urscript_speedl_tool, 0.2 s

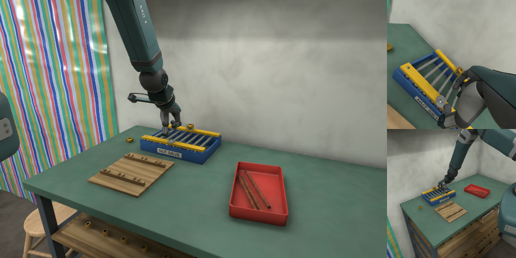R -75 309 764, 2 100 -1, 38 0 92, 24, tips 17 20 106, 17 74 107, 6 43 74. Base. Camera 393, 0 36 93, 100 0 0

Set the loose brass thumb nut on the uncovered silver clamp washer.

speedl(in_tool([-0.002, 0.001, -0.070, 0.00, 0.00, 0.00]), a=5)
rq_move(192)
set_thumb([0.000, 0.000, 0.000])
set_index([0.000, 0.000, 0.000])
set_middle([0.000, 0.000, 0.000])
set_base([0.000, 0.000, 0.00])
